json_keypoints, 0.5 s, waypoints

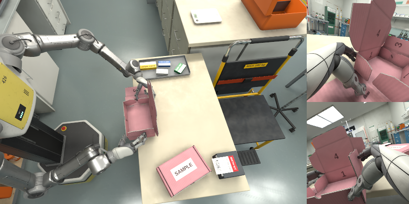R 606 -139 848, 45 80 -41, 87 -29 39, 104, tips 8 -13 132, 26 112 135, 7 112 135, -11 43 71. L 678 108 790, -21 -78 -59, -90 39 -21, 84, tips 11 -1 131, 25 -101 136, 7 -101 135, -11 -43 71. Base. Camera 671 -430 1728, 6 48 -88, 99 -12 0
{"right": {"points": [552.4, -234.7, 897.5, 551.8, -121.2, 824.4, 660.0, -157.2, 872.3], "thumb": [8.3, -13.1, 132.0], "index": [25.7, 112.0, 134.6], "middle": [6.9, 112.5, 135.1], "ring": [-10.5, 43.3, 71.0]}, "left": {"points": [702.4, 201.6, 860.4, 631.2, 128.3, 778.9, 724.0, 87.6, 800.2], "thumb": [10.8, -1.1, 130.9], "index": [25.5, -100.9, 135.7], "middle": [6.7, -100.7, 135.4], "ring": [-10.7, -43.3, 71.1]}, "base": [0.0, 0.0, 0.000]}

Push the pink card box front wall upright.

{"right": {"points": [574.2, -238.2, 886.8, 559.7, -125.6, 818.9, 658.1, -137.4, 869.9], "thumb": [9.5, -6.1, 134.3], "index": [26.0, 105.0, 136.5], "middle": [7.1, 112.4, 134.7], "ring": [-10.5, 43.1, 70.7]}, "left": {"points": [698.5, 201.1, 845.1, 626.7, 129.5, 760.2, 725.2, 85.4, 787.0], "thumb": [8.8, 10.4, 129.5], "index": [25.6, -94.5, 136.5], "middle": [6.8, -100.0, 135.4], "ring": [-10.7, -43.0, 70.6]}}
